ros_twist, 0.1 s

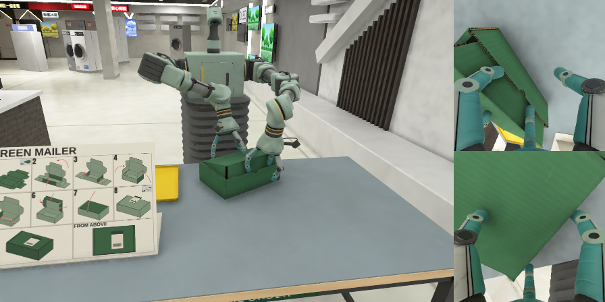R 446 -11 90, 36 14 -92, -86 -33 -39, 142, tips 0 -81 146, 70 40 146, -69 40 147. L 608 60 92, -19 -7 -98, 92 34 -20, 94, tips 0 54 146, 48 -27 146, -49 -27 146. Base. Camera 1471 -312 553, -89 24 -39, 25 97 2

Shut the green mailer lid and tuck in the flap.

right_twist: {linear: {x: 0.000, y: 0.000, z: 0.000}, angular: {x: 0.00, y: 0.00, z: 0.00}}
right_gripper: {position: 0.142}
right_thumb: {thumb_x: 0.000, thumb_y: 0.000, thumb_z: 0.000}
right_index: {index_x: 0.000, index_y: 0.000, index_z: 0.000}
right_middle: {middle_x: 0.000, middle_y: 0.000, middle_z: 0.000}
left_twist: {linear: {x: 0.058, y: 0.021, z: 0.031}, angular: {x: -0.02, y: -0.08, z: 0.02}}
left_gripper: {position: 0.072}
left_thumb: {thumb_x: 0.000, thumb_y: -0.039, thumb_z: 0.000}
left_index: {index_x: -0.042, index_y: 0.028, index_z: -0.002}
left_middle: {middle_x: 0.043, middle_y: 0.033, middle_z: -0.001}
cmd_vel: {linear: {x: 0.000, y: 0.000}, angular: {z: 0.00}}
